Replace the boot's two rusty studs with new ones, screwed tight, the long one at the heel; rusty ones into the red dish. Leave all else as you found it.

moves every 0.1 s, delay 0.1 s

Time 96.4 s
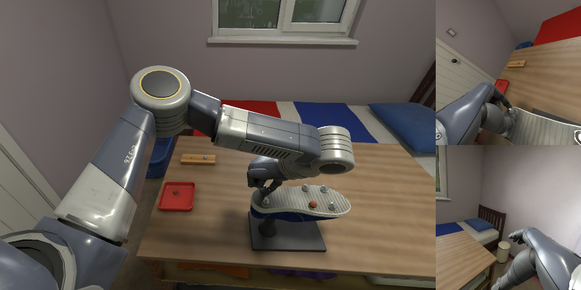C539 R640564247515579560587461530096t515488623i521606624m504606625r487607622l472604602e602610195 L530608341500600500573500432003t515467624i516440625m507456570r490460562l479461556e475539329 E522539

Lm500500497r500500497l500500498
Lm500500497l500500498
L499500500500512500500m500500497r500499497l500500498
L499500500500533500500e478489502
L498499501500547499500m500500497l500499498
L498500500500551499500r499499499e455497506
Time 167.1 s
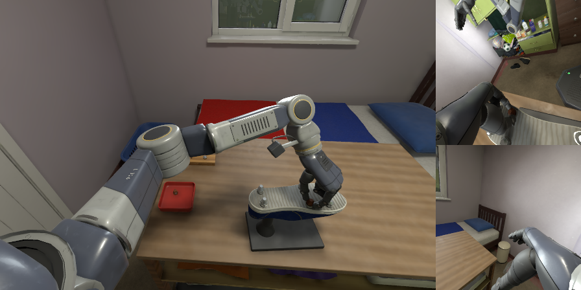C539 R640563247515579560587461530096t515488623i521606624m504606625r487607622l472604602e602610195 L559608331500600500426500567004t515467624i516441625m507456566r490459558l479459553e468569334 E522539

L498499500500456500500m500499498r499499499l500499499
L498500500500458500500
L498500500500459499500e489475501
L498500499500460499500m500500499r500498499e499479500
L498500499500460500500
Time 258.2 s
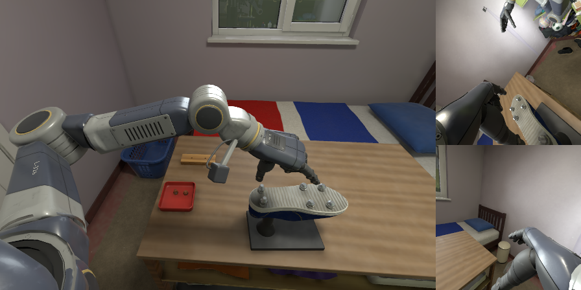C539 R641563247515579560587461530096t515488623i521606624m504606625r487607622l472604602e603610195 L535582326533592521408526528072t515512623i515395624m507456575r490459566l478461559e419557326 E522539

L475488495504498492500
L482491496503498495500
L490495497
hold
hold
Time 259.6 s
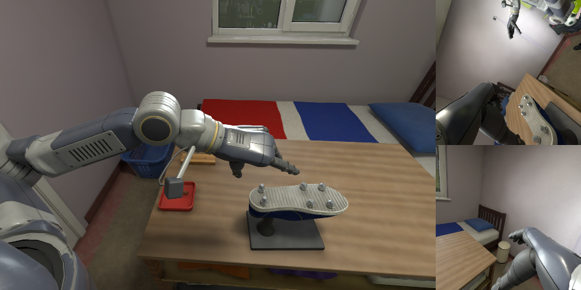C539 R641563247515579560587461530096t515488623i521606624m504606625r487607622l472604602e603609195 L524575325543585529411536526072t515512623i515395624m507456575r490459566l478461559e404562316 E522539

hold
hold
hold
hold
hold
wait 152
done
